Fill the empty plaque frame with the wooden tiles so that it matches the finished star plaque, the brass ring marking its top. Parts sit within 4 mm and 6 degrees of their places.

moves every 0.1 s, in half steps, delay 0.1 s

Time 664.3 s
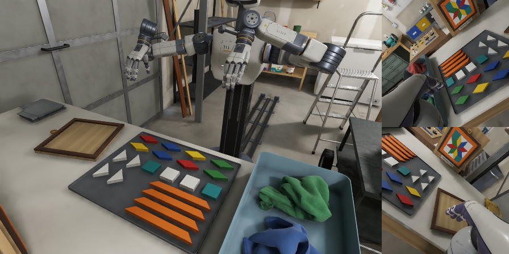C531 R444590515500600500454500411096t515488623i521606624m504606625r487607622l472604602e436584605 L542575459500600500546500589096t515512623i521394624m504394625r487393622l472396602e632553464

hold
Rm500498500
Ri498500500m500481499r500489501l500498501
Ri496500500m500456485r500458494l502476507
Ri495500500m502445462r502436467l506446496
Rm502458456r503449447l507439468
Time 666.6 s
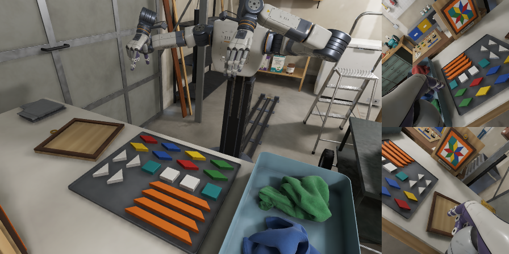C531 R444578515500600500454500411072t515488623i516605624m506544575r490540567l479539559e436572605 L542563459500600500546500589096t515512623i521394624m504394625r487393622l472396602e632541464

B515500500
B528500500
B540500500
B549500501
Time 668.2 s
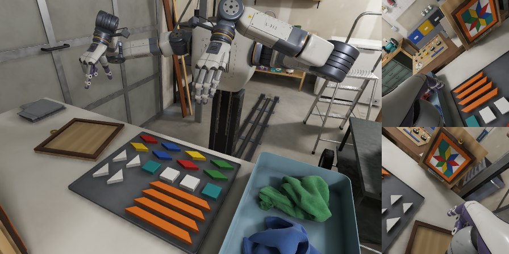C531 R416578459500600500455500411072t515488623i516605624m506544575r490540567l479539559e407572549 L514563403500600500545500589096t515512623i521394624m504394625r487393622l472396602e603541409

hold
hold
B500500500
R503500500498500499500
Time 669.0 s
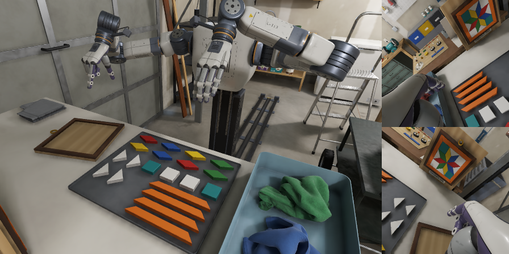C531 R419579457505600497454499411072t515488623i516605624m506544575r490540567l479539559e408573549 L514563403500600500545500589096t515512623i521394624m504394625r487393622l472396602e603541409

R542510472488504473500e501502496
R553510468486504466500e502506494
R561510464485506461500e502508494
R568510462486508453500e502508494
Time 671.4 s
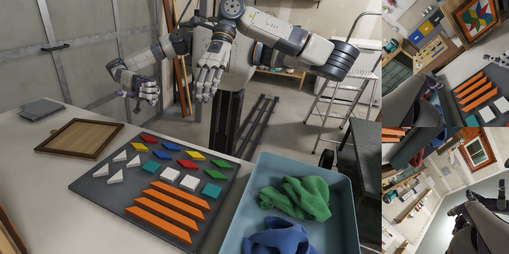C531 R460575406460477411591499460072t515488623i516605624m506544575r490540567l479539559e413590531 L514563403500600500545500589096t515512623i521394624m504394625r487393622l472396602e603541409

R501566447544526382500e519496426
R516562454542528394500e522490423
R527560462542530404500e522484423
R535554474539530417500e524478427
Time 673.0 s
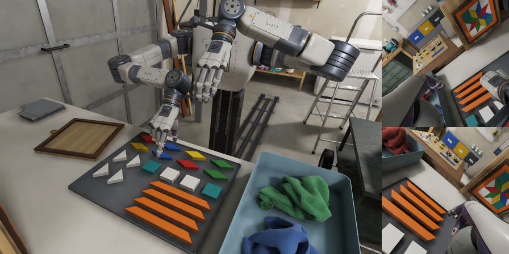C531 R485615404498600494459493409072t515488623i516606624m506544575r490540567l479539559e432574484 L514563403500600500545500589096t515512623i521394624m504394625r487393622l472396602e603541409

R509504512510510497500e509490489
R505502506507506498500
R502500501
hold
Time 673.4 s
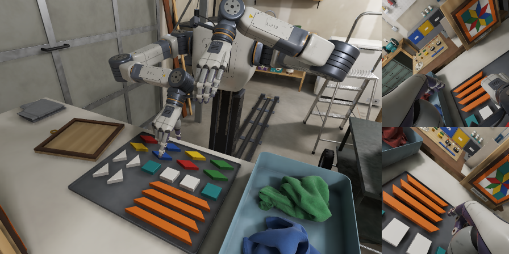C531 R487615407500600500453500412072t515488623i516606624m506544575r490540567l479539559e434572482 L514563403500600500545500589096t515512623i521394624m504394625r487393622l472396602e603541409

hold
R497502500500492500500t500509502i500491502
R495506504500484500500t500512501i500489501
R487514507500472500500t500512501i500487501
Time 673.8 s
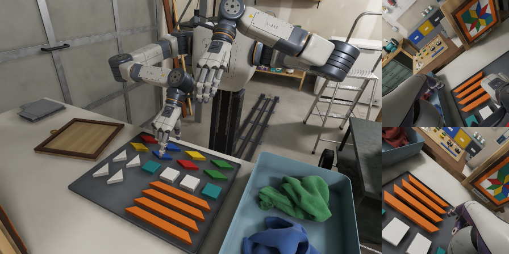C531 R487615407500600500456500410065t515492624i516600625m506544575r490540567l479539559e433572482 L514563403500600500545500589096t515512623i521394624m504394625r487393622l472396602e603541409

R481518511498460499500t500511500i500489500
R477522513498450499500t500504500i500494500
R475526513500442500500t500504500i500495500e457500552
R473528515500440500500t499500500i500499500e459496552
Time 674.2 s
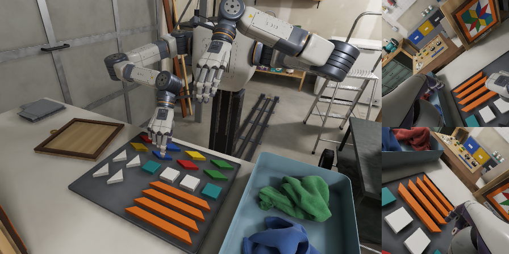C531 R483620409500600500486500401047t515504625i516588625m506544575r490540567l479539559e427573490 L514563403500600500545500589096t515512623i521394624m504394625r487393622l472396602e603541409

R472526514498440499500t500512500i500488500m500500498r500500498l500500499
R473528515498440499500t500503500i499499500m500499500r500500499l500501500
R472528514500440500500t501513499i501487499m500499499r500501498l500500499
R472528514500438500500t500497500i500506500m500500501r500501500l500500501
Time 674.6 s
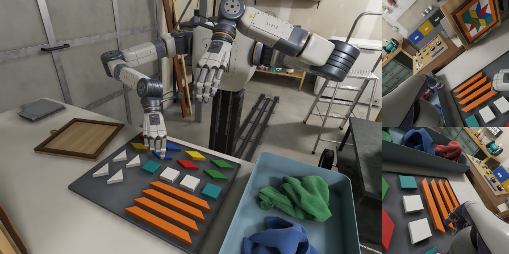C531 R477625412500600500530500405037t515510625i515581626m506544574r490540566l479539559e419573500 L514563403500600500545500589096t515512623i521394624m504394625r487393622l472396602e603541409

R472528514500438500500i500505500
R475530513500440500500r500500501
R475534513500440500500
R476536512498444499500
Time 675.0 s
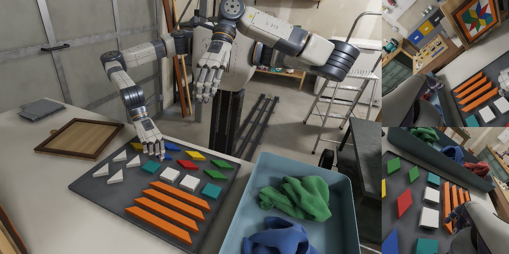C531 R471632415500600500568500427041t515508625i515585626m506544575r490541566l478539560e417574504 L514563403500600500545500589096t515512623i521394624m504394625r487393622l472396602e603541409

R480538512498452499500
R485534509500466500500
R492528504500478500500
R497516500500490500500
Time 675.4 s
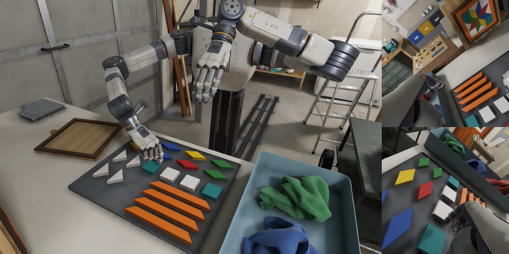C531 R468639417500600500587499451042t515508625i515585626m506544575r490540566l478539560e419580503 L514563403500600500545500589096t515512623i521394624m504394625r487393622l472396602e603541409

R499506502
hold
hold
R500512500502500501500
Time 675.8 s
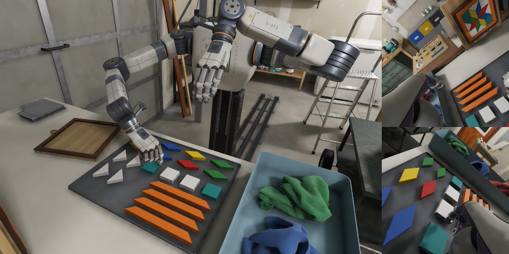C531 R467641417500600500588499453042t515508625i515585626m506544575r490540566l478539560e420581503 L514563403500600500545500589096t515512623i521394624m504394625r487393622l472396602e603541409

R499524502
R499532502e504508498
R500534500
R500522500
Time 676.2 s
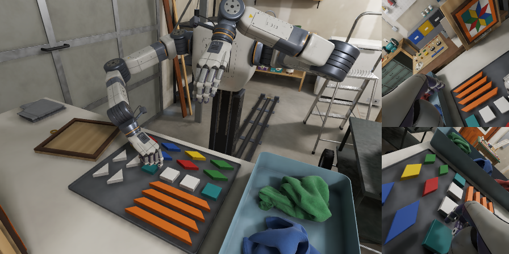C531 R467646418500600501588500453042t515508625i515585626m506544575r490540566l478539560e421583502 L514563403500600500545500589096t515512623i521394624m504394625r487393622l472396602e603541409

hold
hold
hold
Rt500511500i500489500
hold
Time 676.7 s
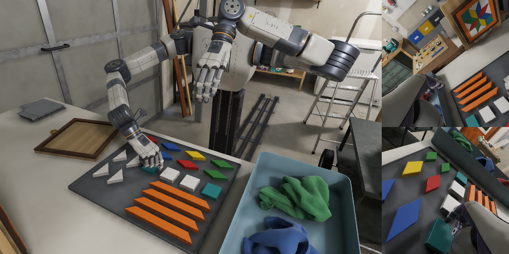C531 R467648418500600500588500453042t515508625i515585626m506544575r490540566l478539560e421584502 L514563403500600500545500589096t515512623i521394624m504394625r487393622l472396602e603541409

Ri500494500
Rt500501499m500500499r500500499
Rt501506499i501493499m500500497r500500497l501500498
Rt501510498i501488498
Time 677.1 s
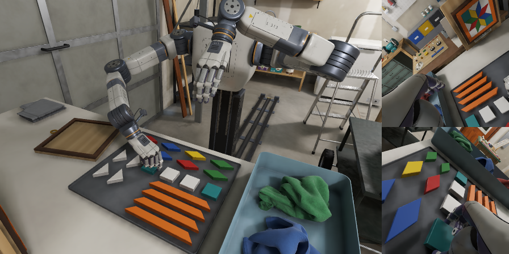C531 R467648418500600500588500453034t515513625i515580626m506544574r490540566l478539560e421584502 L514563403500600500545500589096t515512623i521394624m504394625r487393622l472396602e603541409

R501496498m500500497r500500497l501500497
R501486498t500514498i501486498m500500497r500500497l501500497
R496472505m500500497
R487458513499498502500m500500497r500500497l500500498
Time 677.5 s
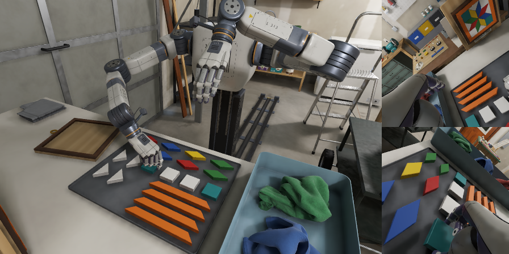C531 R467646418500600500588500453032t515514624i515578625m506544570r490540562l479539556e421583502 L514563403500600500545500589096t515512623i521394624m504394625r487393622l472396602e603541409

R473456525500496500500m500500497r500500497l500500498
R457468542500494500500
R440480557500492500500m500500497r500501497l500501498e467482558
R432488568500490500500e467484568
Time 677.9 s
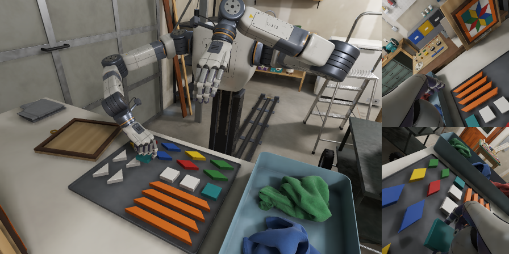C531 R460638424499600500590501456032t515514624i515578625m506544567r490540559l479539554e417580508 L514563403500600500545500589096t515512623i521394624m504394625r487393622l472396602e603541409

R425494574501490498500m501500497l500501498e470486571
R424498575501490498500
R425500574502490501500t501514499m500501498r500501499l500501499
R424500575502490501500
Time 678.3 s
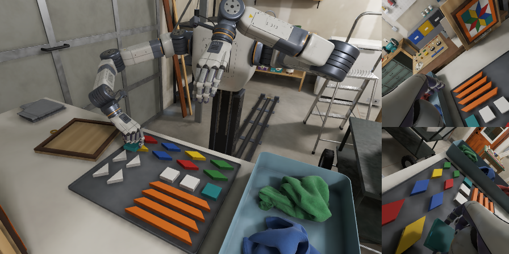C531 R445637440500600500593500463032t515514624i515578625m507544563r490541557l478540552e411577523 L514563403500600500546500589096t515512623i521394624m504394625r487393622l472396602e603541409

R423500577500490500500
R421500575501490498500r499501499l500501500
R425502574503490500500e493480555
R422502574502490501500
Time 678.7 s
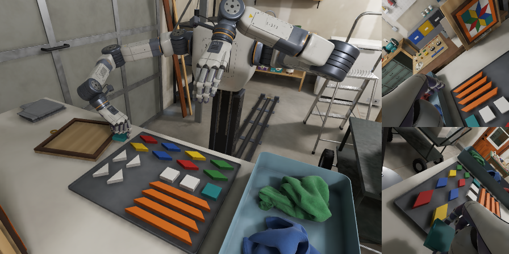C531 R429637456500600500595500470033t515514624i515578625m506545563r490542556l478542551e408575538 L514563403500600500545500589096t515512623i521394624m504394625r487393622l472396602e603541409

R425502574500490500500
R425504574500490500500
R428506570502490501500
R437510562502490501500
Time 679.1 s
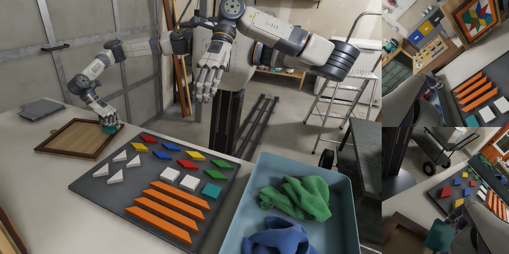C531 R413637472500600499597500477033t515514624i515578625m506545563r490543556l478542551e407571549 L514563403500600500545500589096t515512623i521394624m504394625r487393622l472396602e604541409

R449512549
R468512531500496500500
R485510516
R492506507
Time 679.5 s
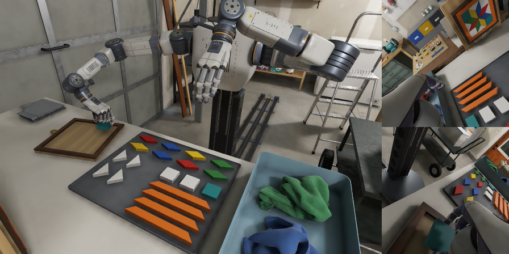C531 R404640481500600499598500481033t515514624i515578625m506545563r490543556l478542551e408570554 L514563403500600500545500589096t515512623i521394624m504394625r487393622l472396602e603541409

hold
hold
hold
R500512500
R502522501503500500500
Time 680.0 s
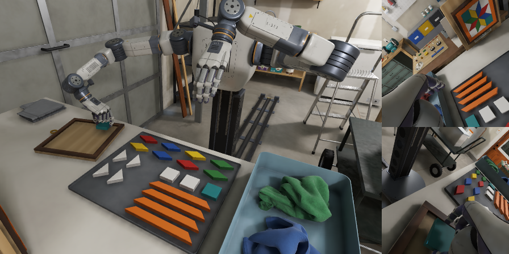C531 R403640482500600500598500481033t515514624i515578625m506545563r490543556l478542551e408570554 L514563403500600500545500589096t515512623i521394624m504394625r487393622l472396602e603541409

R502524501
R500520500500500500500
R500514500
R502508501
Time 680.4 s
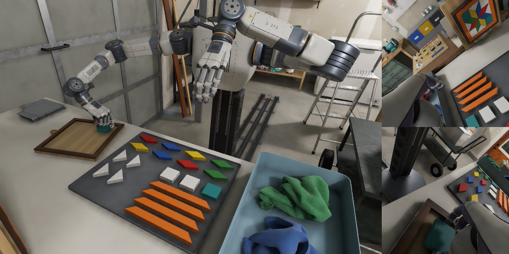C531 R403645482500600501598500481033t515514624i515578625m506545563r490543556l478542551e408572553 L514563403500600500545500589096t515512623i521394624m504394625r487393622l472396602e603541409

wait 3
Rt501507499i501493499
Rt499500500i500499500
Rt500498500i500502500
Rt500496500i500504500
Rt500494500i500507500m500499503r500499502l500499501
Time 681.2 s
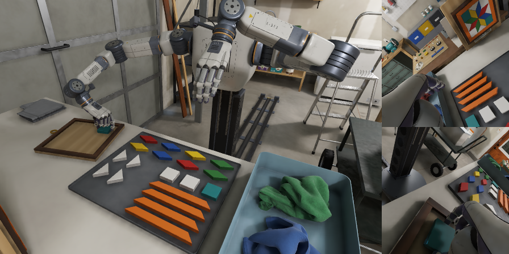C531 R403646482500600500598500482035t515512624i515579625m506545563r490543556l478542551e408572553 L514563403500600500545500589096t515512623i521394624m504394625r487393622l472396602e603541409

Rm500499507r501497503l501498505
Rt501498500m500498507r500498506l500499503
Ri500501500m500499507r500499504l501499505
R500496500m500500505l501499504
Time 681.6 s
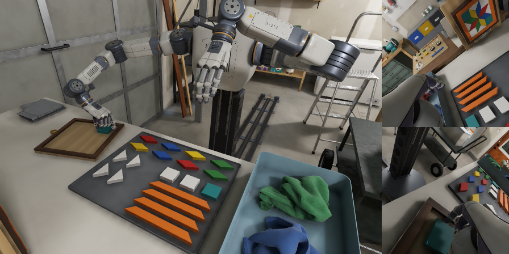C531 R403646482500600500598500482043t515507624i515586625m506543569r490540559l478540555e408572553 L514563403500600500545500589096t515512623i521394624m504394625r487393622l472396602e603541409

R500488500r500500502
R504474495m500501502r500500502l500499502e497488500
R511462489r500500502e498482503
R526462477500502500500t499500500r500500502l500500501
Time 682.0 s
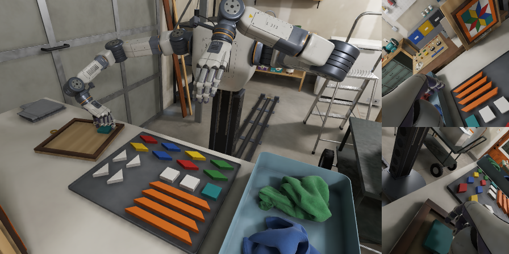C531 R403643482500600500598500482042t516507624i515586625m506543573r490540563l479539558e408571553 L514563403500600500545500589096t515512623i521394624m504394625r487393622l472396602e603541409

R545470462500504500500r500500502
R560482448500506500500r500500502
R569490437500508500500
R577494431500508500500
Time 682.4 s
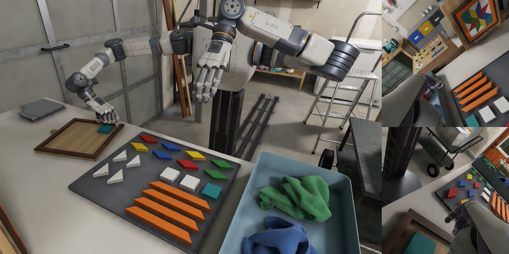C531 R412636474499600500598501479043t515507624i515586625m506544574r490540565l478539559e407570551 L514563403500600500545500589096t515512623i521394624m504394625r487393622l472396602e603541409

R580496430500508500500e500508454
R580500430498508499500
R577500431498508499500
R578500432500508500500
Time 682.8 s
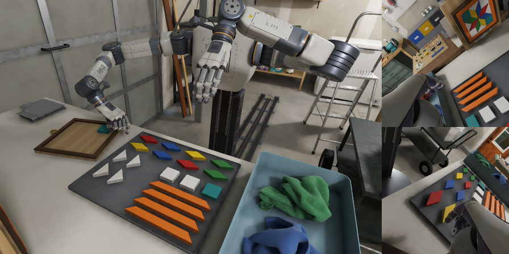C531 R428636459499600500596501473043t515507624i515586625m506544574r490540566l478539559e407573541 L514563403500600500545500589096t515512623i521394624m504394625r487393622l472396602e603541409

R580498430500510500500
R580500430498510499500e512508436
R578500432498508499500
R577500431498508499500
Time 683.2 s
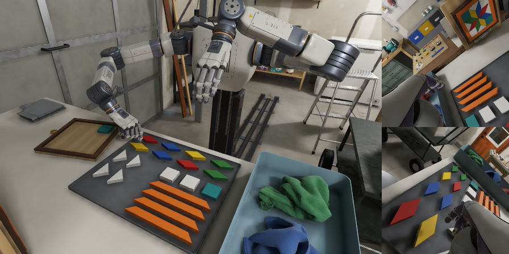C531 R445636444500600501594501467043t515507624i515586625m506544574r490540566l478539559e409576528 L514563403500600500545500589096t515512623i521394624m504394625r487393622l472396602e603541409

R578500432500508500500
R577500431500508500500
R580500430497508500500e532504426
R578502432497508500500
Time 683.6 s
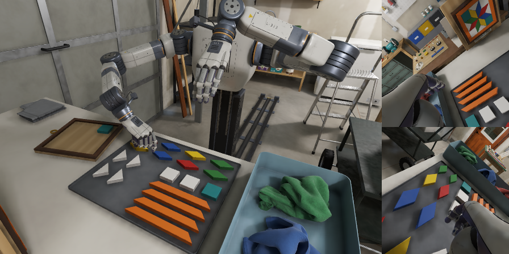C531 R462636429500600501592500461043t515507624i515586625m506544574r490540566l478539559e415579512 L514563403500600500545500589096t515512623i521394624m504394625r487393622l472396602e603541409

R577502433500508500500
R573508435500508500500
R565514442497506500500
R553518455497506500500
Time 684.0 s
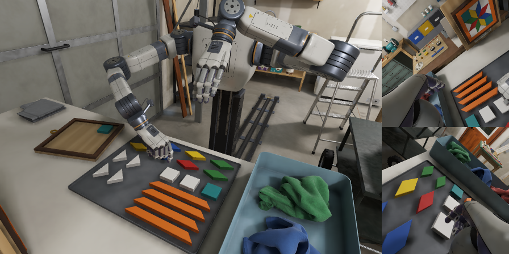C531 R478637415500600501590501456043t515507624i515586625m506544574r490540566l478539559e423580497 L514563403500600500545500589096t515512623i521394624m504394625r487393622l472396602e603541409

R533520470e527504468
R518516484500502500500
hold
hold
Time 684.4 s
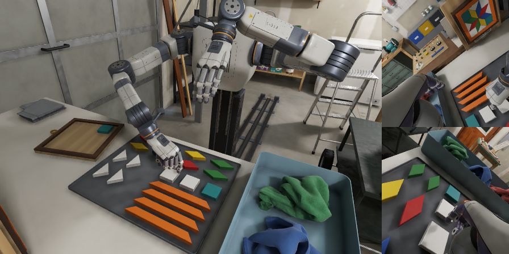C531 R486640407500600501589500454043t515507624i515586625m506544574r490540566l478539559e430581489 L514563403500600500545500589096t515512623i521394624m504394625r487393622l472396602e603541409

hold
R499512502
R499526502
R500534500
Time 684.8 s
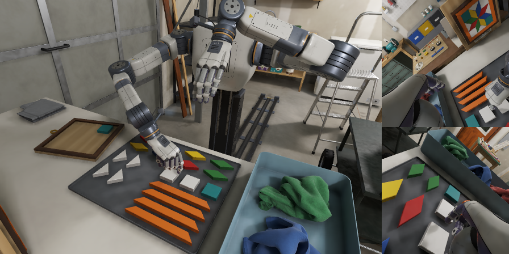C531 R486641408500600500589500454043t515507624i515586625m506544574r490540566l478539559e430582489 L514563403500600500546500589096t515512623i521394624m504394625r487393622l472396602e603541409

R500532500
R500520500
hold
hold
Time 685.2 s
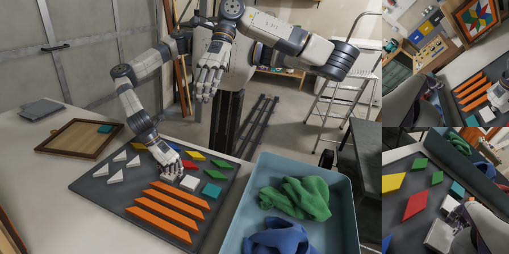C531 R486647408500600500589500454043t515507624i515586625m506544574r490540566l478539559e431585489 L514563403500600500545500589096t515512623i521394624m504394625r487393622l472396602e603541409

hold
Rt500511500i500488500
hold
Rt500505500i500498500
Rt500502500i500497500
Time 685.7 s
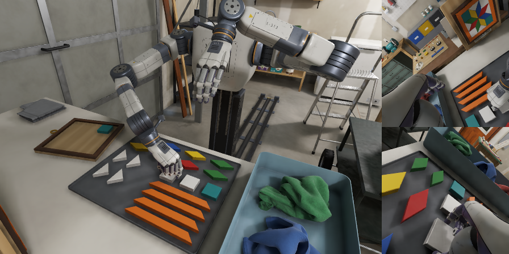C531 R486648408500600500589500454034t515513625i515579625m506544574r490540566l478539559e431585489 L514563403500600500545500589096t515512623i521394624m504394625r487393622l472396602e603541409

Rt501507499i501492499m500500497r500500497l501500498
Rt501511499i501487499
R500496500m500500497r500500497l501501497
R500488500t500514498i501486498m500500497r500500497
R495472504498502499500m500500497r500500497l501500498
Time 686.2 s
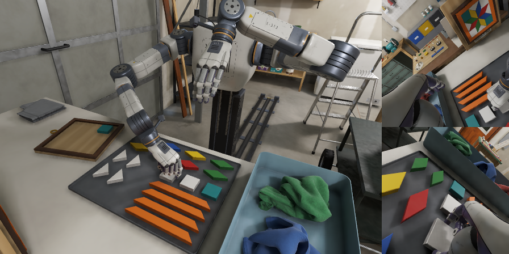C531 R486647408500600500589500454033t515514624i515578625m506544571r490540563l479539557e431585489 L514563403500600500545500589096t515512623i521394624m504394625r487393622l472396602e603541409

R484458511498506499500m500500497r500500497l500500498
R462456526500512500500t501514498m500500497r500500497l500500498
R435466541500518500500e445470558
R413480557500526500500m500500497r500501497l500501498
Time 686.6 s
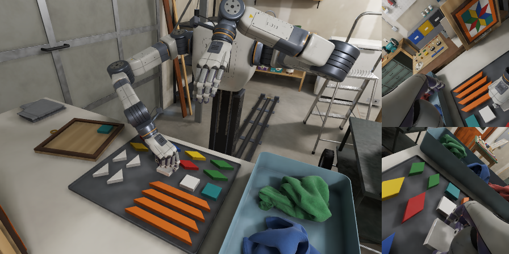C531 R482640410500600500586500450032t515514624i515578625m506544567r490540560l479540554e426582493 L514563403500600500545500589096t515512623i521394624m504394625r487393622l472396602e603541409

R399488568501530498500
R391494575501534498500m500500497l500501498
R387498577500534500500
R390498574502534501500m500501498r500501499l500501499e462474610
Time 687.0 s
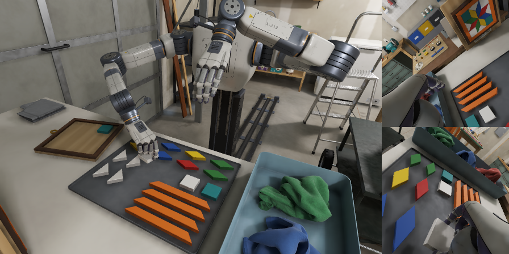C531 R462637424500600500573500432032t515514624i515578625m506544564r490541557l478541552e413577514 L514563403500600500545500589096t515512623i521394624m504394625r487393622l472396602e603541409

R388500575503534500500e472472608
R391500572501534498500e481472606
R388502575500534500500r499502499
R390500574500534500500
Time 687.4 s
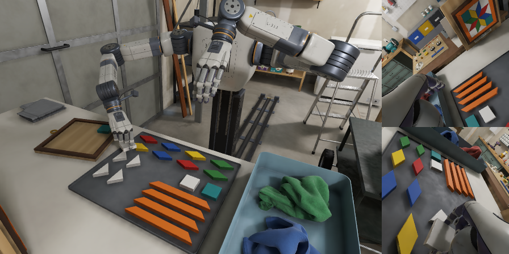C531 R438637440500600500554500416033t515514624i515578625m506545562r490541556l478542551e407572538 L514563403500600500545500589096t515512623i521394624m504394625r487393622l472396602e604541409

R388500575502534501500
R388500575502534501500
R388502575500534500500
R390500574500534500500
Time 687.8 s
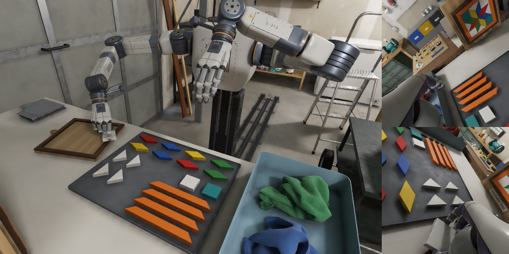C531 R414637456500600500531500405033t515514624i515578625m506545562r490543556l478542551e408567557 L514563403500600500545500589096t515512623i521394624m504394625r487393622l472396602e603541409

R387500574500534500500
R390502574500532500500
R390502574502534501500
R396506569502532501500
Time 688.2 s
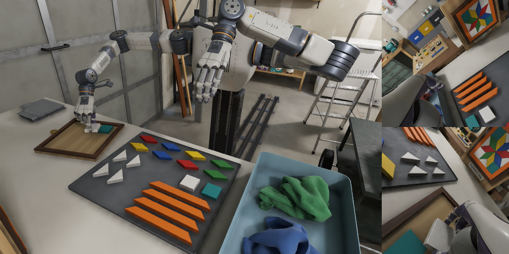C531 R391637473500600500507500400033t515514624i515578625m506545562r490543556l478542551e410562570 L514563403500600500545500589096t515512623i521394624m504394625r487393622l472396602e603541409

R404510565500530500500
R429512549500522500500
R453512532502514501500
R475510516502508501500
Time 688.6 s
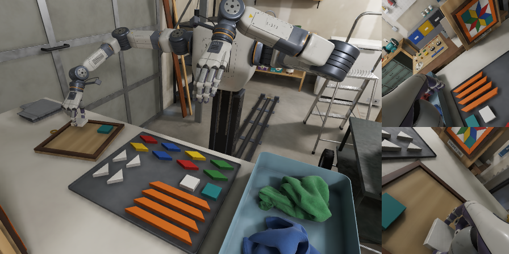C531 R371639486501600500486500401033t515514624i515578625m506545562r490543556l478542551e412560574 L514563403500600500545500589096t515512623i521394624m504394625r487393622l472396602e603541409

R489506507
R496504502
hold
hold
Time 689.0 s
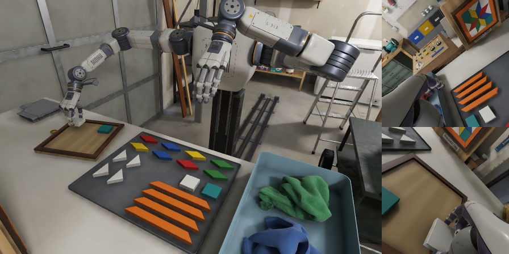C531 R368640488500600500482500402033t515514624i515578625m506545562r490543556l478542551e412560574 L514563403500600500545500589096t515512623i521394624m504394625r487393622l472396602e603541409

hold
R502510501
R502520501
R502524501
R500520500
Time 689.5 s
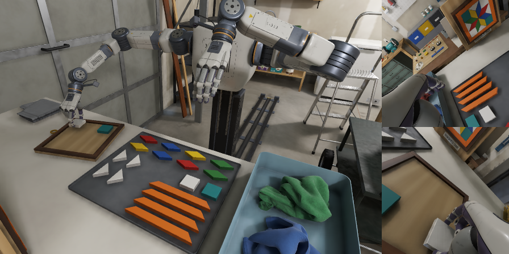C531 R368642488500600501482501402033t515514624i515578625m506545562r490543556l478542551e412561574 L514563403500600500545500589096t515512623i521394624m504394625r487393622l472396602e603541409

R501514498
R501508498
hold
hold
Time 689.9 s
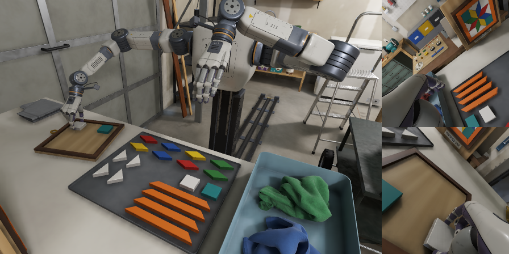C531 R368646488500600500482500402033t515514624i515578625m506545562r490543556l478542551e411562573 L514563403500600500545500589096t515512623i521394624m504394625r487393622l472396602e603541409

Rt501510499i501490499
Rt500503500i500496500
Rt500499500i500501500
Rt500497500i500503500
Rt500495500i500505500
Rt500494500i500507500m500499505r500498504l501498503
Rt500497500i500505500m500498507r500499504l500499503
